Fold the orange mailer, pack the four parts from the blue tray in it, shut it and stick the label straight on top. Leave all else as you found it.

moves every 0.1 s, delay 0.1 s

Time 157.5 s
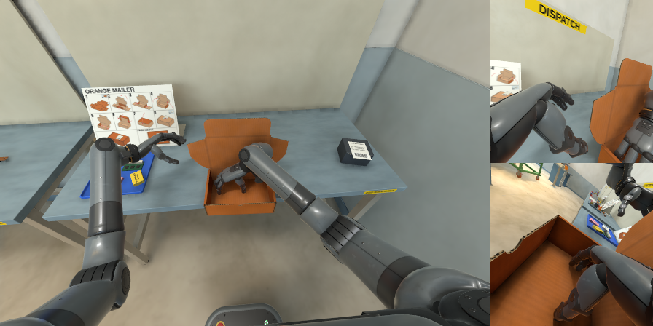C547 R488657355497600495400497501083t517497624i528596625m506597625r483597621e561609287 L438619372578561511488533406073t517498623i528409625m506408625r483409621e426615264

L505505532499501500500
Rt500508501 L509506538498501500500
L512507537496500500500
L519507525492500500500
L524507512489500500500
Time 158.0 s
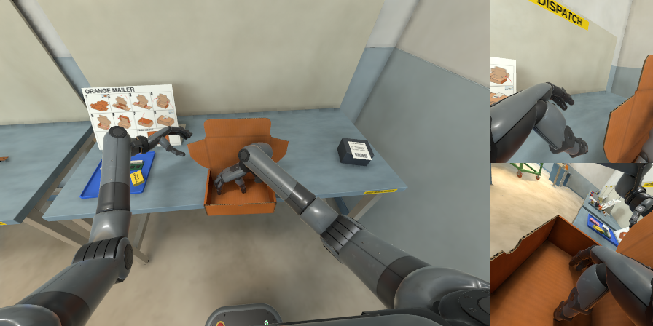C547 R488658355498600495400498501083t517497624i528596625m506597624r483597621e561609287 L442621386579561508487530405073t517498623i528409625m506408625r483409621e426607276

Rt500508500 L523506501489499500500
L517504494491499500500
L509503486
L503501481498500500500
L503500478499499500500e494516475
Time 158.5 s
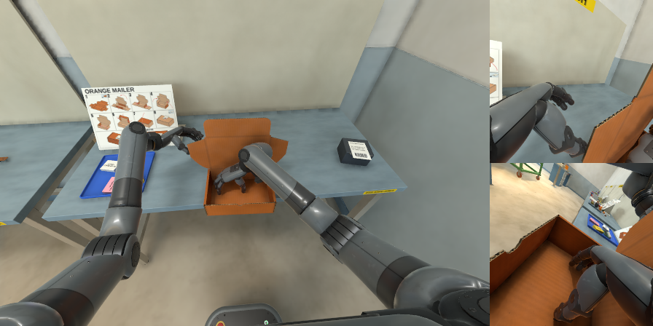C547 R488658355497600495400497501083t517497623i528596625m506597624r483597621e561608287 L452622384579561499487515402073t517498623i528409625m506408625r483409621e430609276

L506500478499499500500e495515474
L510502479498497500500e501515475
Rt500509502 L514502482497496500500t501504500e501514475
L519501486497495501500t501506500e498511477
L522501490497494501500e502509481
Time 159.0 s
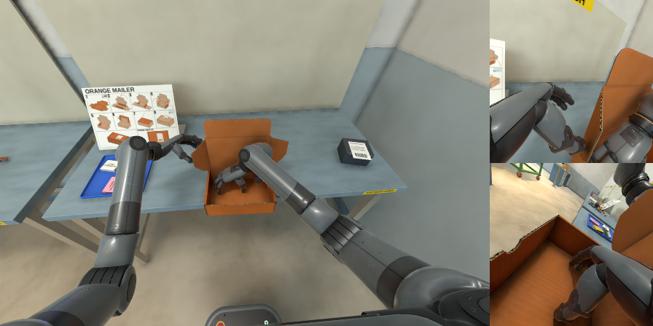C547 R488658355497600495400497501084t517497623i528596625m506597624r483597621e561609287 L457621371578562501492512401069t516494624i528409625m506408625r483409621e429617262

Rm500500502 L524501496497494501500t502506500e503506487
L523502501497494501500e500502493
L514502504e498500497
Lt503501500
Lt503500500
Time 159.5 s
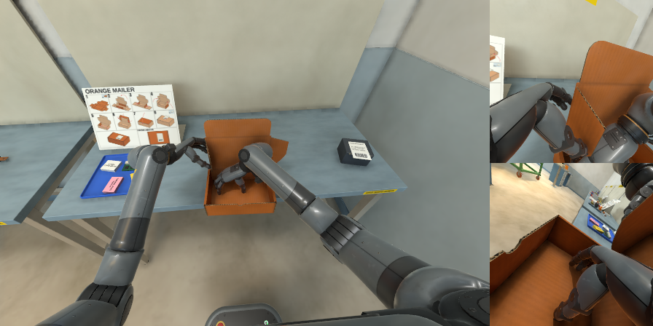C547 R488658355497600495400497501083t517497624i528596625m506597625r483597621e561609287 L468621368577564506502508400076t516501624i528409625m506408625r483409621e429620256

Lt503499500
Rt500508501i500501500m500502501r500501500 L499502503t502503500i500496500m500496500r500495500
L494502501t502504500i500495500m500495500r499494500
Rt500507501i500501500 L487501499t502504500
Rm500502501 L482501497
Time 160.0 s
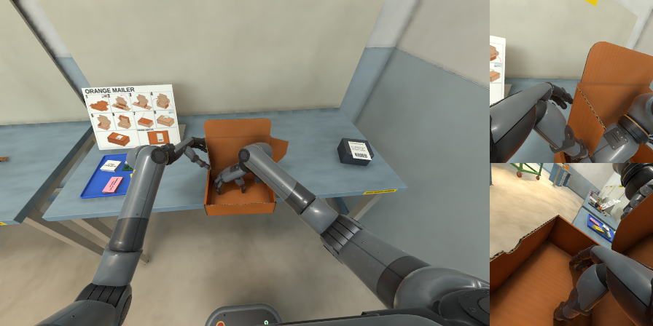C547 R488658355498600495400498501083t517497624i528597625m506597624r483597621e561608287 L465621367577564506501508400084t518504623i528404625m506404625r483404621e427619255

Rm500502501 L477501495
L470501492
R502513499t501506501m500503501 L464501488t500500499
R502502495 L465502483500503503500t499499500
R503489491498502498500t501505501 L470502478501506508500t498498500
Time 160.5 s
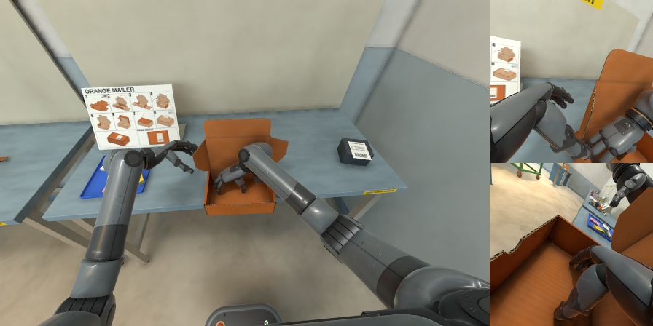C547 R489657355498600495400498501083t517499624i528597625m506598624r483597621e561608286 L451620361576564506501508400085t519505623i528404625m506404625r483403621e422619250

R508476488499506499500t500499500 L480502475501508511500
R516468486501511499500t500495499m500498500 L491501472502510513500
R523469485502515499500t500494499m500498499 L496501472502511515500
R524470486502518499500t500496499 L497503473502511515500
R524472487502519499500 L498504475502511515500
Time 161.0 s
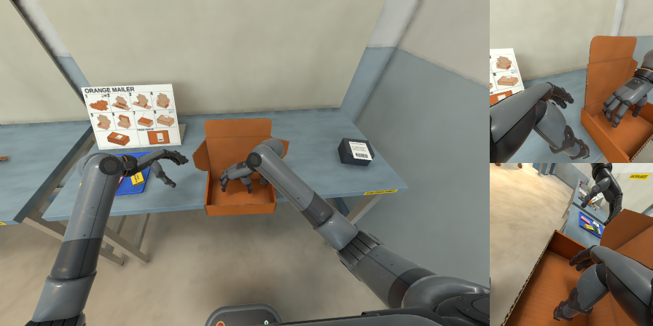C547 R496644347498600496402499520084t517497624i528597625m506598625r483597621e570613278 L443622346559581497482510402083t517503623i528404625m506404625r483403621e413617242

R525473488502518500500 L500504477502512514500
R529474490501518501500e514508476 L509504481503513513500
R535476493499517503500e512507477 L520505487503513512500
R542482498496515507500 L530505493504514510500
R547488503494514510500 L537505497505515509500
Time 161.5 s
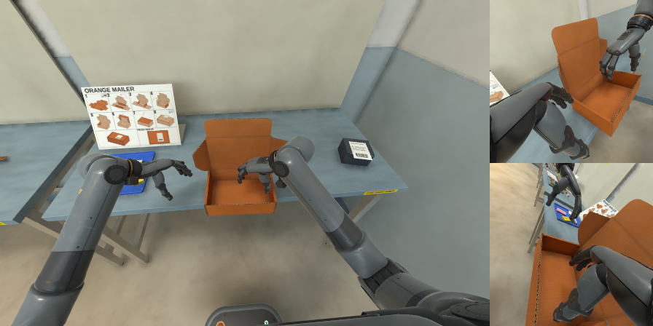C547 R513629342494600499414495552085t517496623i528597625m506598624r483597621e580617265 L448624336536593491458508410083t517503623i528404625m506404625r483403621e407614237

R549491506493513512500 L540506499505515509500
R550491506493512512500 L539506499505515509500e507500517
R550492505494512512500 L538506499505515509500
R549492505494512512500 L537506500505515508500
R548492506494512512500e504501492 L533506504506516506500
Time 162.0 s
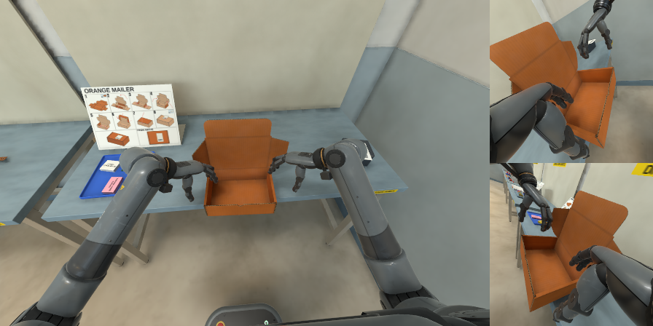C547 R539624344470595492432485572085t517496623i528597625m506598624r483597621e587618253 L468628335517598492432506427083t517503623i528404625m506404625r483403621e409614245

R546493509494512513500e502501496 L530506508506516505500
R535494515495511514500e499500503 L527507510506516504500
R523495523496510514500 L525507511507517504500
R508496531498510515500 L524506512507517503500
R498497537500509516500 L524506512506516503500
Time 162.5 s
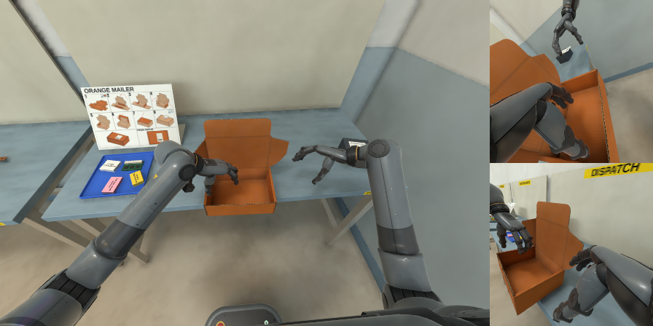C547 R557619353445583492454477585085t517496623i528597625m506598624r483597621e587618253 L483631340506600501412506452083t517503623i528404625m506404625r483403621e413612258

R493497540501509516500 L525507512506516504500
R492498540502509516500 L525507512506516504500
R493498535502508514500 L525510512506516503500
R494498528501506511500 L525514512506515503500
R496499516501504506500 L521522513505511502500
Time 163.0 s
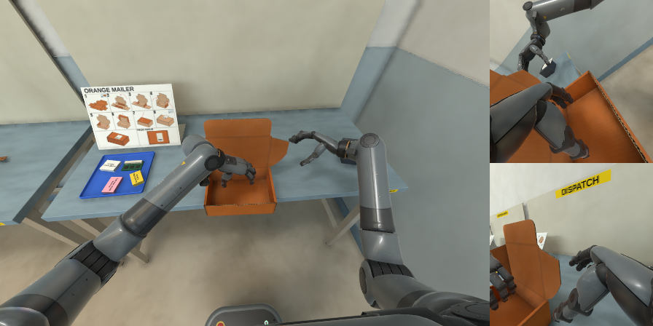C547 R553617374422562504477465591085t517496623i528597625m506598624r483597621e578617266 L498637348501599512401503484083t517503623i528404625m506404625r483403621e421607272

R498500505 L516530513
L513534512501502500500
L511533511
L507530508
L503525505
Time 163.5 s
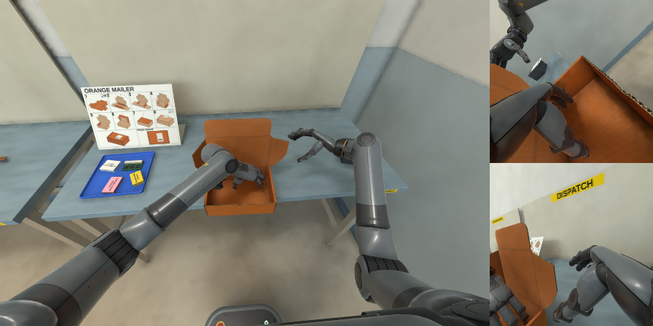C547 R552617376421561506479464591085t517496623i528597625m506598624r483597621e577617267 L505654354500599514401502490083t517503623i528404625m506404625r483403621e430607276

L501521502
L500518500
L498515500496499500500
L498516502491499501500
L498516503488500500500t501498501i500499500
